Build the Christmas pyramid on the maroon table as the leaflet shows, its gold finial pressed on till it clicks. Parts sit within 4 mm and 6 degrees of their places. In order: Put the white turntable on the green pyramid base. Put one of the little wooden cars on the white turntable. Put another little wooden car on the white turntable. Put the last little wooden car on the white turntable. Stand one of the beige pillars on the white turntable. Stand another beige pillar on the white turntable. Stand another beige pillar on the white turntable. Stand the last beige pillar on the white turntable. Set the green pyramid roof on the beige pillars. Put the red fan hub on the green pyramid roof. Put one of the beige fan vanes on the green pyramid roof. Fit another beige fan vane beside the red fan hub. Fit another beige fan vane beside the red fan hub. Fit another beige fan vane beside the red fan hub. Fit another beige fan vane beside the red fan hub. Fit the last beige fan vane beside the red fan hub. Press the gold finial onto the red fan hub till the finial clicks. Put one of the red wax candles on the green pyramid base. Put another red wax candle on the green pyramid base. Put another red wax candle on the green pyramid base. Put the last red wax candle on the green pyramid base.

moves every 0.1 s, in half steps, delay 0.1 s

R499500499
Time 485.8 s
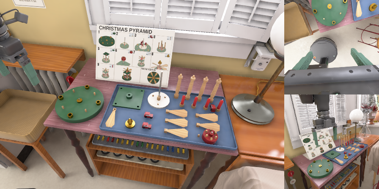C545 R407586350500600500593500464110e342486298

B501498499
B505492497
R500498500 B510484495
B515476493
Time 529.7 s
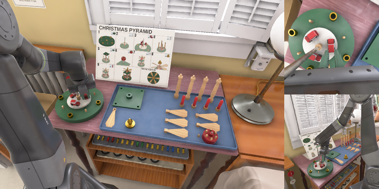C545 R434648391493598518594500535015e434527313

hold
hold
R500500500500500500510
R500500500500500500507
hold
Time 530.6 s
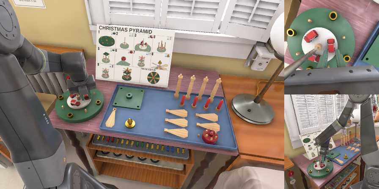C545 R434649391493598518594500535022e434527314

R538452497500504500500
R571454502500508500500
R597458510500512500500
R613462512500514500518
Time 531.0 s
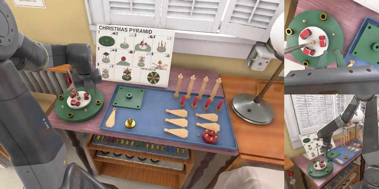C545 R442640390493598518595500533022e437526307

R620466513499514499500
R620468513499514499500
R621468515500514500500
R621468515501514499500
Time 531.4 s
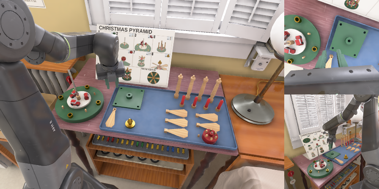C545 R467632393495598518597501523028e442526309

R620468513500514497500
R620468513500514497500
R621470512501514499500
R620470511501514499500
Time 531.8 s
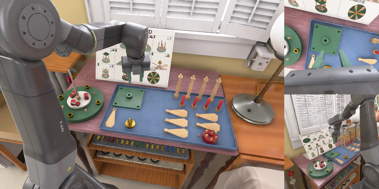C545 R496625397497598519599500511040e450528315

R620468511501514499500
R619470512501514499500
R620472511501514499500
R619474512501514499500
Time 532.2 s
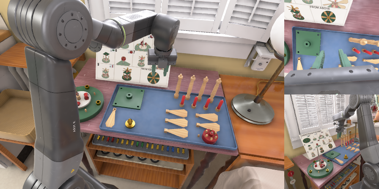C545 R522618399499598520600500501040e460532322

R607482512501514499500
R589494510501512499500
R555512509
R522526509
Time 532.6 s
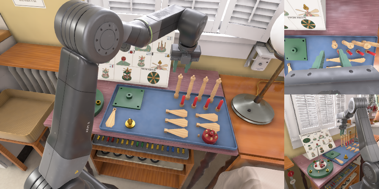C545 R544616402501598520600500492040e473539330

R504520507
R499508501
hold
hold
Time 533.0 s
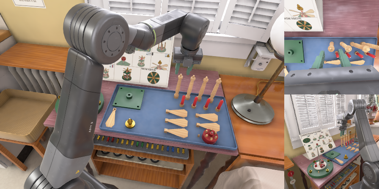C545 R546620403502598521600500492040e476541332

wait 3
R496498498
hold
hold
R499498499
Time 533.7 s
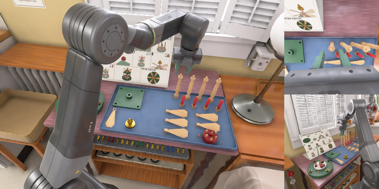C545 R545619403502598521600500492040e475541332

hold
R499504501
R498516504500502500500
R498528507
R500538508
R500538508
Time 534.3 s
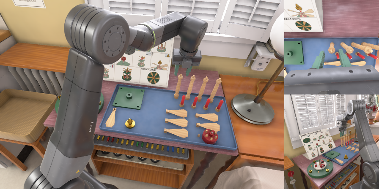C545 R545622404502598520600500491040e476542333

R498530504
R499518501
hold
hold
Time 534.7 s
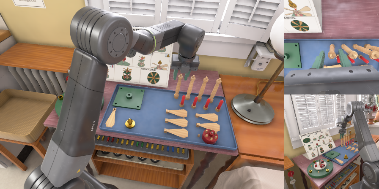C545 R545629405502598520600500491040e477543336

R499498499501500501476
hold
R499498499500500500500
hold
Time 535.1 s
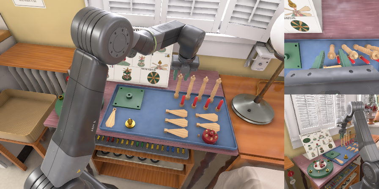C545 R545630405501598521600501491040e478543336

hold
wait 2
R500498500500500500494
hold
hold
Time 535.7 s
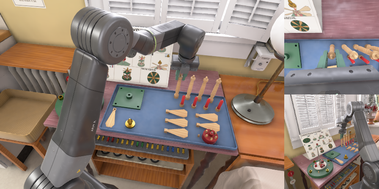C545 R545630405501598521600501491021e478543336

hold
R499474499
R493452498
R470448498500496500500
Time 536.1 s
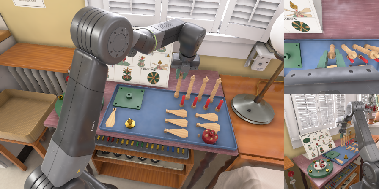C545 R546628406501598521600501491021e478543335

R442458500500492500500
R407468500500490500500
R380476501500486500500
R367482499500484500500
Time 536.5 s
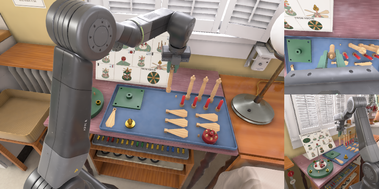C545 R530619406500598521600500497021e469538330

R367488499499484501500
R367490499499484501500
R366490498499484501500
R366490498500484500500
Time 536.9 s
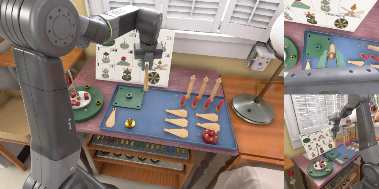C545 R502616406498598520600500509021e455531322

R367490496501484501500
R367490496500484503500
R367492496500484503500
R366494498501484501500
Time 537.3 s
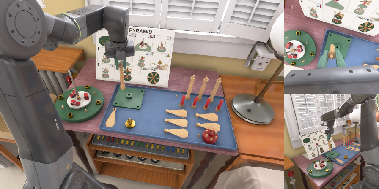C545 R473614405495598520598500521021e445527313

R368496498501484501500
R380502495501484501500
R397512496501486501500
R435524498500492503500
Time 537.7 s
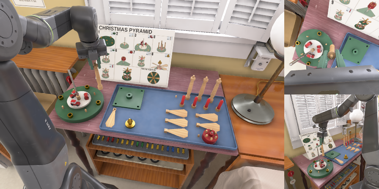C545 R446614405493598520595500532021e438526307

R472534499499496501500
R494524500
R500508500
hold
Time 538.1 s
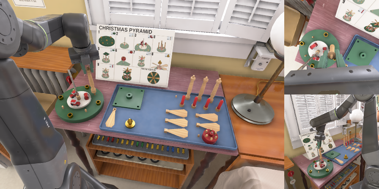C545 R440620405492598519594501535021e437526308

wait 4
R503500497
hold
R501498499
hold
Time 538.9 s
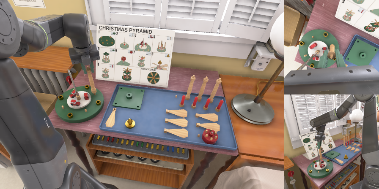C545 R440620405492598519594501535021e437526309

hold
R501502499
R500506497501500501500
R500508497
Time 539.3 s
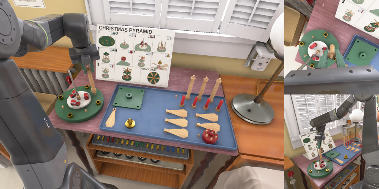C545 R440620405492598519594501535021e437526309

R500508497
R501508499
R501510499
R500510500
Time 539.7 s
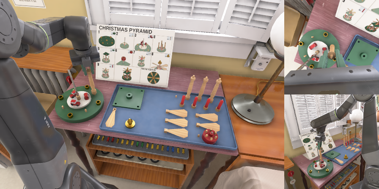C545 R440622404491598520594501535021e437526309

R499510499
R500510497
R500510497
R501508499
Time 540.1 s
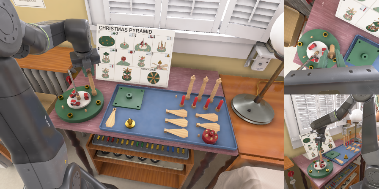C545 R440625404492598520594501535021e437526310

hold
hold
R500500500500500500510
hold
hold
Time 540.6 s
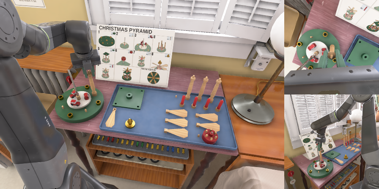C545 R440625405491598520594501535021e437526311

hold
hold
hold
R502494496
R502474493
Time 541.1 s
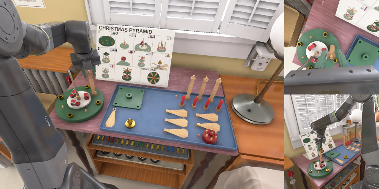C545 R440626405491598520594501535031e437527311

R507454490
R519446488500504500500
R539450488500506500500
R575466492500512500500
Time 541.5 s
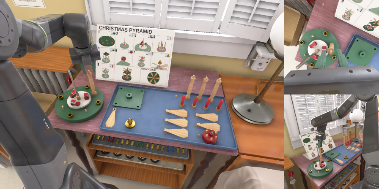C545 R442618403492598520594501534031e437526306

R608480495499520499500
R629490497499524499500
R634494497499526499509
R636496498499526499500
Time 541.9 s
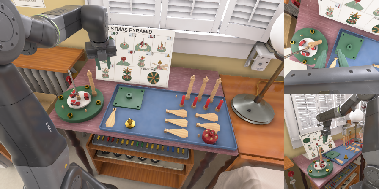C545 R462612402494598520598501521031e441526306

R636498498499526499500
R636500495499524499500
R636500495499524499500
R634500497500526500500
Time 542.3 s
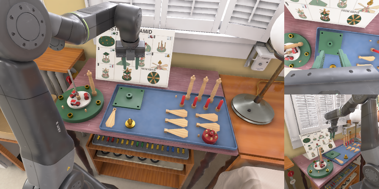C545 R492612401498598520600501503040e448527313

R634500497501526499500
R636500495500526497500
R635500494500524497500
R635502494501524499500
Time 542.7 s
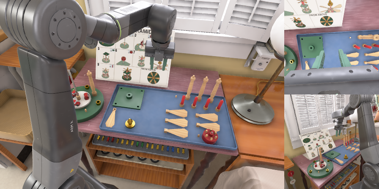C545 R521612401502598520599501484040e460532322

R632504494501524499500
R623510496500524497500
R606518499500520497500
R568528502501512499500
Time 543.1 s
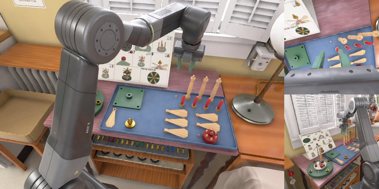C545 R549613400506598519594501466040e475540330

R531534504501506499500
R507522504
hold
hold
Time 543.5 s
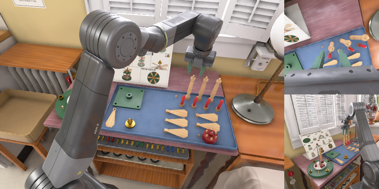C545 R559619400507598519592501461040e482545334

hold
R499498499
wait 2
R496498498
hold
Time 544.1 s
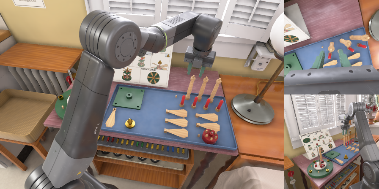C545 R559619401508598519592500461040e482545334

hold
hold
R500510503
R501524507
R501536510
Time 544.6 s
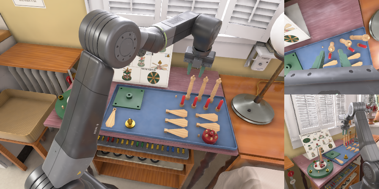C545 R559620401508598519592500461040e482545334

R501540507
R501534504
R500524503
R500510503
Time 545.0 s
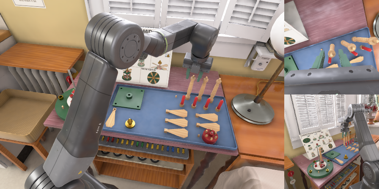C545 R560628403508598519592500461040e484547337

hold
R499498499
R499498499499500499476
hold
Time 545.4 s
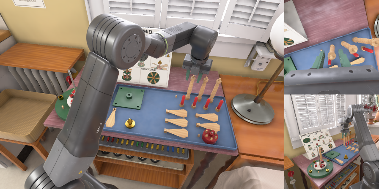C545 R560630403508598519592500461040e484548337

hold
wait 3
R499498499500500500494
hold
hold
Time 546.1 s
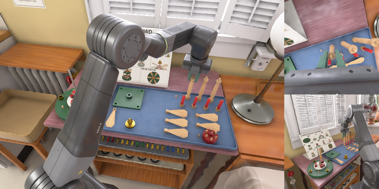C545 R560630403508598519592500461021e484548338

R499476499
R493454498
R475448496501496501500
R449456493501492501500
R417468488500486500500
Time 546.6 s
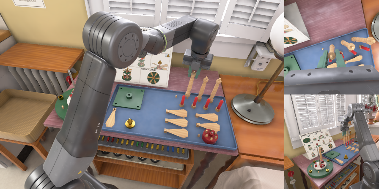C545 R558623403508598519593500462021e482545336

R387476483500482500500
R375484478500480500500
R373488474499478501500
R373492474499478501500
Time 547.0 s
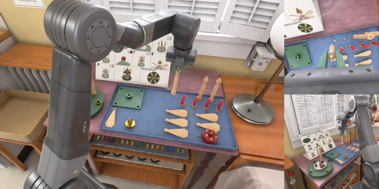C545 R536618400506598520596500474021e468535326

R373492474499478501500
R373492474499478501500
R375492472500478500500
R375492472500480500500
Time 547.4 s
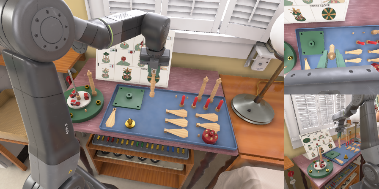C545 R509616394502598520599500490021e453528314

R374490471499478501500
R375492472499478501500
R375492472500478500500
R375492472501478501500
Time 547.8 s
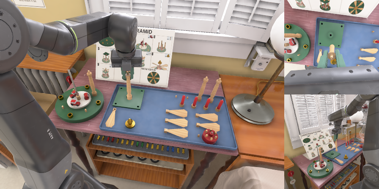C545 R486615389500598520600499504021e443525300

R375494470500478503500
R375496470500478503500
R376498471501478501500
R388504474501480501500
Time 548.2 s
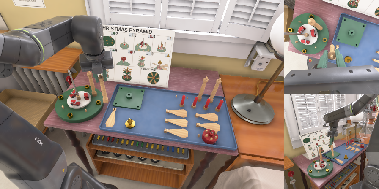C545 R459614383497598520598499520021e439524285

R406514479500482503500
R441526487
R473532495500496503500
R493522501
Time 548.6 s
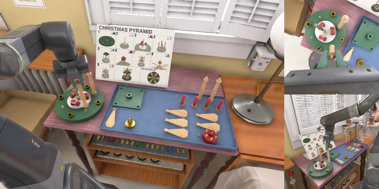C545 R436617377494598520594499534021e441524280

R500508500
hold
hold
hold
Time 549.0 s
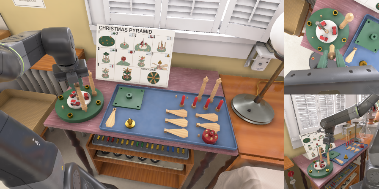C545 R435620377493598520594500534021e440524281

hold
R501500501
hold
R501500501
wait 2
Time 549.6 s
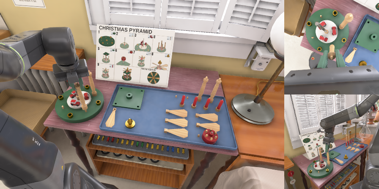C545 R435620377493598520594500534021e440524281

hold
R501502499
R500506497499500499500
R500510497
R501510499
R501510499
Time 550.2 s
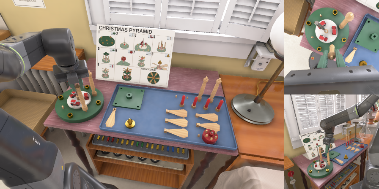C545 R435621377493598519594500534021e440524282

R500510500
R500510500
R501510499
R501510499
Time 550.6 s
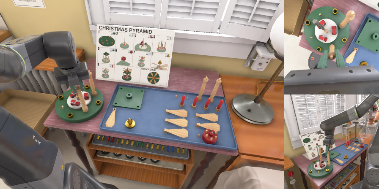C545 R435623377493598519594500534021e440524283

R500510500
R500508500
hold
hold
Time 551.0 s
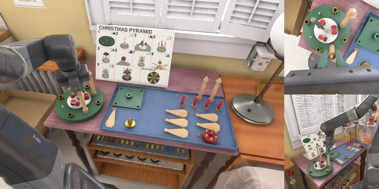C545 R435625377493598519594500534021e440524284

R500500500500500500510
hold
hold
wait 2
R501500499
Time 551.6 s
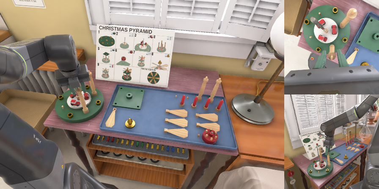C545 R435626377493598519594500534031e440524284

R501496499
R503476494
R506456492
R516448491500502500500
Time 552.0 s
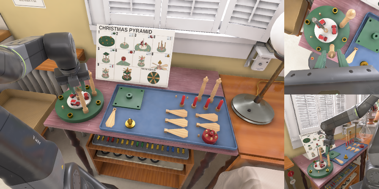C545 R435624376493598519594500534031e440524283

R531450495500504500500
R565462505500510500500
R599474514499516499500
R618488520499520499500
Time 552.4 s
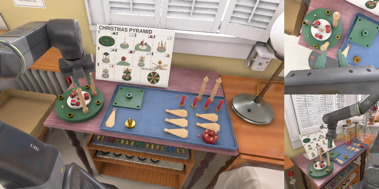C545 R445613376494598520596500529031e440524278

R627494523499522499509
R629498524499522499500
R629500524499522499500
R628500522499522499500
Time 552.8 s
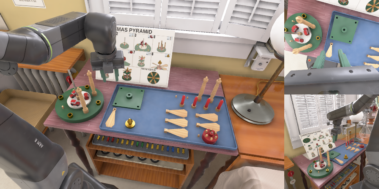C545 R472611381497598519599500514040e439524287

R628500522499522499500
R628502522499522499500
R628502522500520497500
R630502521501520499500
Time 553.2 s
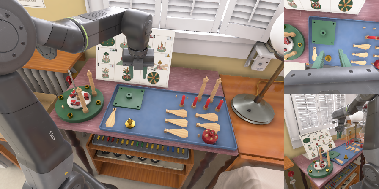C545 R496611385499598519600501500040e446525302

R630500521501522499500
R627502521501522499500
R627502521501520499500
R628502519500520500500
